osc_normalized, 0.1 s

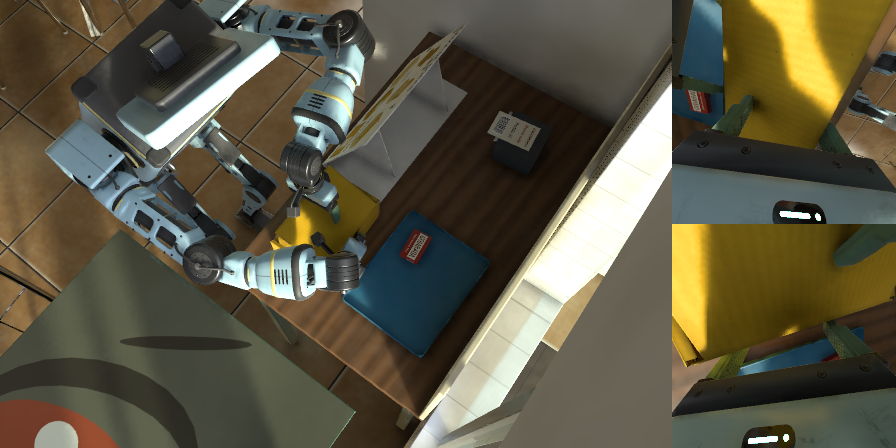R 618 -24 899, -26 40 -88, -2 91 42, 104. L 507 14 962, 15 -1 -99, -99 -3 -15, 83. Base. Camera 956 -379 2269, -28 27 -92, 79 61 -6

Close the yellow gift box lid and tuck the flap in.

[0.000, 0.000, 0.000, 0.000, 0.000, 0.000, -0.88, -0.013, -0.003, 0.025, -0.007, 0.142, 0.001, -1.00, 0.000, 0.000, 0.000]
